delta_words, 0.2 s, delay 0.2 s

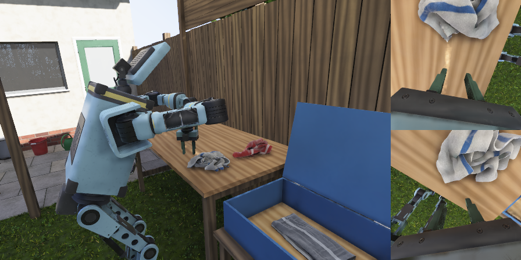R -64 453 1136, 1 100 0, 97 -1 -24, 45. L -46 433 1373, 0 100 -1, -91 -1 -42, 43. Base. Camera 776, -2 28 96, 100 6 0

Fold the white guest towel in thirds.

R left 1 down 7 away 4 ccw 3 L right 12 down 6 away 3 cw 6 B500500500
